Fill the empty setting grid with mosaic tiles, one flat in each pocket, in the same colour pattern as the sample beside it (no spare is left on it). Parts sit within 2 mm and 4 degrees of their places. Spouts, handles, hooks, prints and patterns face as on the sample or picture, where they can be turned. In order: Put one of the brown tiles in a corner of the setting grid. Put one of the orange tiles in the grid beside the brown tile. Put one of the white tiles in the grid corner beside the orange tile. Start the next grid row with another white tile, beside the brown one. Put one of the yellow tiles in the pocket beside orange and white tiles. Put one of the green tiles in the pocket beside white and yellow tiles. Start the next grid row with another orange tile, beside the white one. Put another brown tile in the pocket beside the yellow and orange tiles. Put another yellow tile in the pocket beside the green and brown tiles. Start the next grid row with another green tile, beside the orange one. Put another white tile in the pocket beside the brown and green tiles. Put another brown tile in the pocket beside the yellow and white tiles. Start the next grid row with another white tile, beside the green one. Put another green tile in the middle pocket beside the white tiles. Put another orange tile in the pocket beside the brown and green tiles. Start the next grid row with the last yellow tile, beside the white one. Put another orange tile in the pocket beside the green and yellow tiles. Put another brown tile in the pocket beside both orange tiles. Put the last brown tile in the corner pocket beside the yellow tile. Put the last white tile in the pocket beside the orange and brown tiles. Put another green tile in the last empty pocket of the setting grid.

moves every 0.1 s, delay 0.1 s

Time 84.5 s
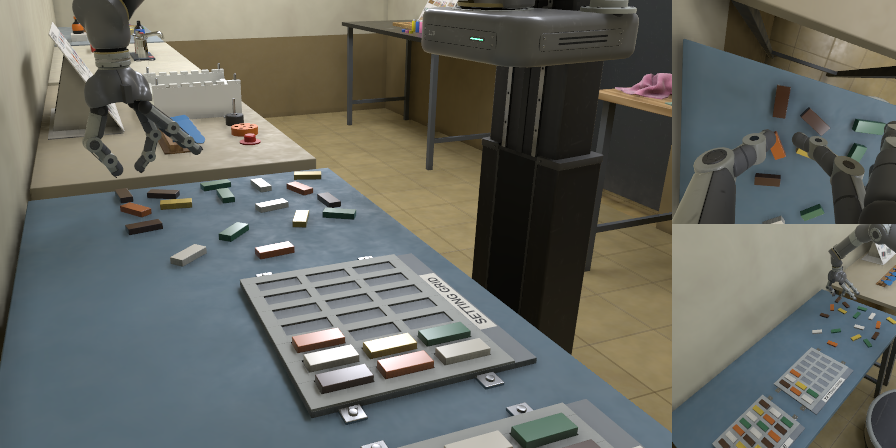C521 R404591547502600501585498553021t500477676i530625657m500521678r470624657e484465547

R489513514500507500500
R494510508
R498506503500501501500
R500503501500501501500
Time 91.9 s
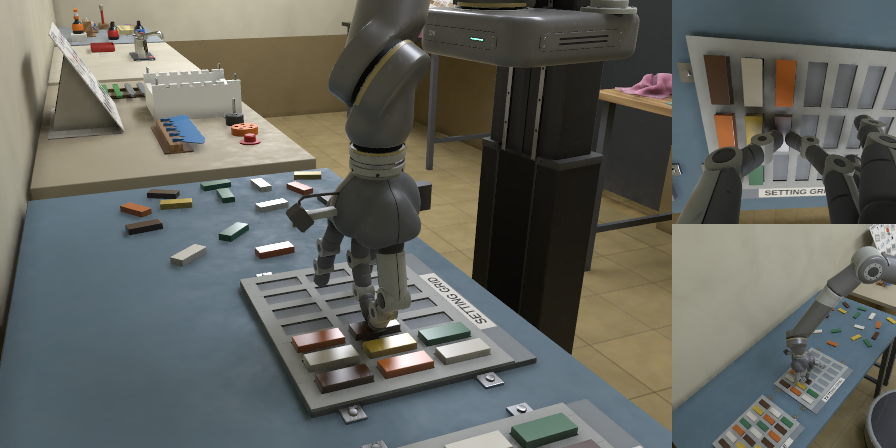C521 R515599422500600506464494593001t500487675i530600675m500511678r470599675e537458482

R500501503496500500500
hold
hold
hold
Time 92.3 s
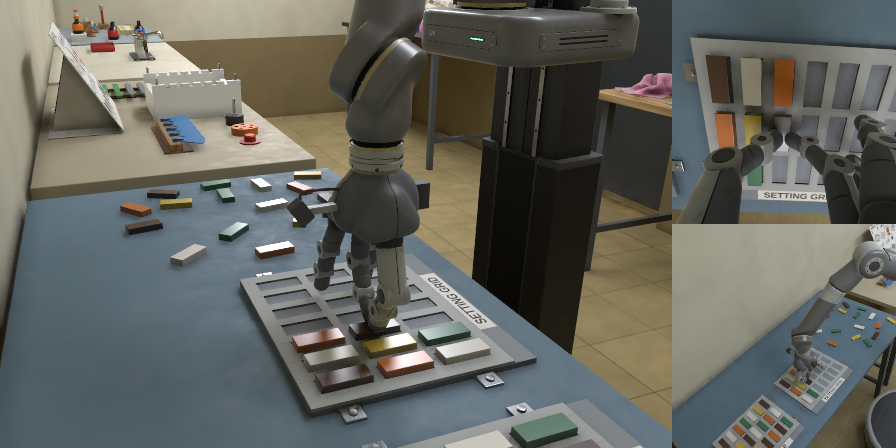C521 R515599423500600500464500593001t500487675i530600675m500511678r470599675e535456484

Rt500506498i500502499m500490496r500502498
Rt500500499i500512493m500498498r500512493
R500500500t500493500i500515491m500507500r500520487
Rt500490500i500521485m500510500r500521485
Rt500490501m500511501r500515488
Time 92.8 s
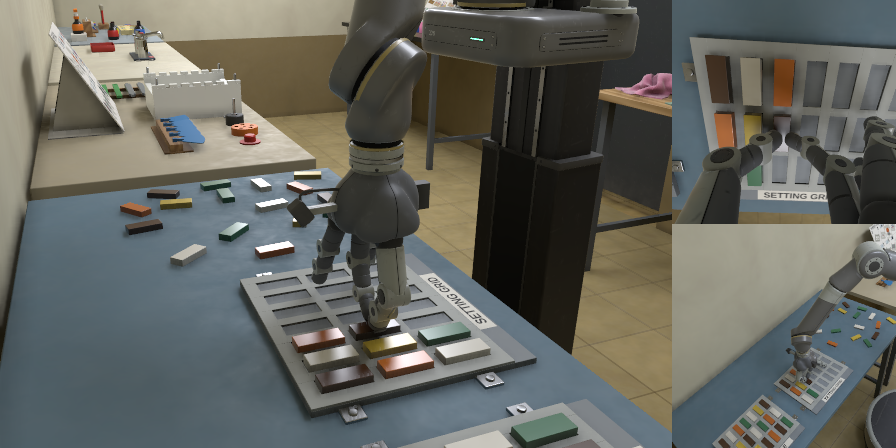C521 R515599423500600500464500593005t500484675i530611668m500513677r470613667e535456484

Ri500510491m500506501
Rt500497500i500505495m500502500
Rt500499500i500503497r500502498
R500497501i500505496
